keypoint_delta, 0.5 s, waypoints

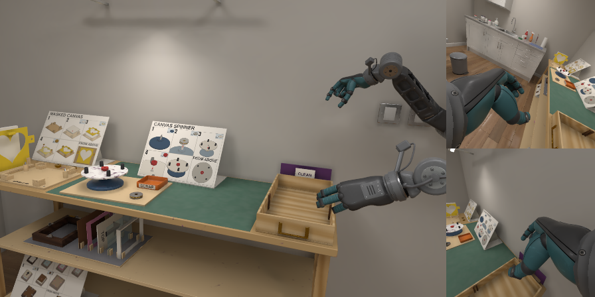R 433 85 1234, -53 85 4, -26 -21 94, 48, tips 15 3 124, 15 90 125, 6 44 74, -10 40 66. L 282 290 730, -24 61 76, 95 -3 32, 45, tips 15 -17 124, 24 -77 125, 6 -77 125, -10 -40 66. Base. Camera 533, 1 23 97, 100 -5 0

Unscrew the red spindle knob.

R483466486502504516507499516t500500501i501500500m500500500r500500500 L500500500501501500501501500t500500500i500500500m500500501r500500500
